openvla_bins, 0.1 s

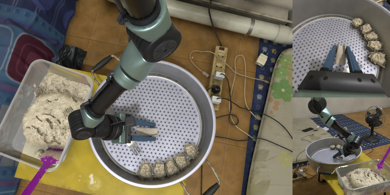R 16 106 816, 72 16 67, 1 97 -24, 32. Camera 1088, 1 -24 -97

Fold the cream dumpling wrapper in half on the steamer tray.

128 128 127 128 128 128 72
